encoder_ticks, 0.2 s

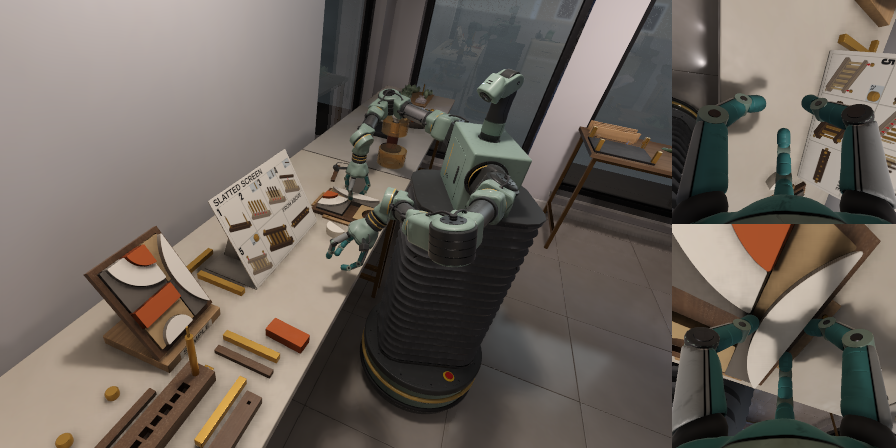R joints 97 49 -113 122 -120 84 -22, 407 -227 39, -1 3 -100, -33 -94 -2, 54, tips 0 -40 147, 28 18 146, -26 18 146. L joints 107 61 -120 140 74 -91 -40, 460 297 114, 57 11 -82, 73 39 56, 47, tips 0 31 146, 27 -16 146, -27 -16 146. Torso joints 321. Base. Camera 494 1145 827, -2 -82 -57, -99 -5 11
3150,2611,757,3437,687,3005,1793,54,0,-40,147,28,18,146,-26,18,146,3261,2744,684,3640,2887,1010,1588,47,0,31,146,27,-16,146,-27,-16,146,321,0,0,2048

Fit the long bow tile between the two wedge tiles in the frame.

3194,2617,772,3471,694,3031,1788,55,0,-39,147,28,17,146,-26,17,146,3261,2744,684,3641,2887,1010,1588,47,0,31,146,27,-16,146,-26,-16,146,321,0,0,2048
